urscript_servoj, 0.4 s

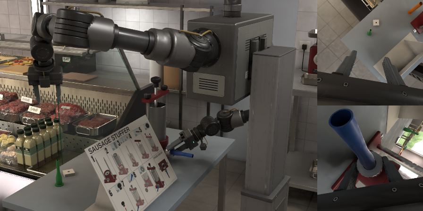R joints -18 23 -23 106 -18 -18 65, 376 -134 55, 63 56 -53, -7 72 69, 53. L joints 121 61 -122 99 -62 18 -98, 549 416 412, 24 -28 -93, -76 -65 0, 60. Torso joints 934. Base. Camera -587 1459 842, 52 -80 -29, -84 -54 0
servoj([-0.3126, 0.4077, -0.3942, 1.8426, -0.3176, -0.3172, 1.1364]) # right
rq_move(131) # right
servoj([2.1133, 1.0665, -2.1210, 1.7305, -1.0783, 0.3170, -1.7159]) # left
rq_move(117) # left
set_torso([0.934])
set_base([0.000, 0.000, 0.0000])

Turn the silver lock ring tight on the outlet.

servoj([-0.3109, 0.4171, -0.3857, 1.8254, -0.3423, -0.2681, 1.1791]) # right
rq_move(146) # right
servoj([2.1139, 1.0662, -2.1207, 1.7319, -1.0788, 0.3164, -1.7145]) # left
